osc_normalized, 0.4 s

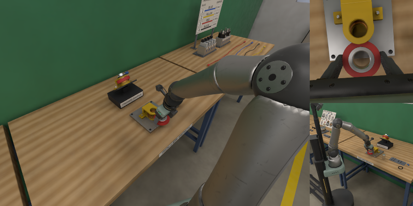R 478 -35 54, 31 17 -94, 49 -87 0, 78. Base. Head -15 42. Camera 13 128 593, 72 -20 -67, -26 -96 0

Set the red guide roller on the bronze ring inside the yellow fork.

[0.094, 0.053, -0.006, 0.000, 0.000, 0.000, -0.23, 0.000, 0.000, 0.000, 0.000, 0.000]
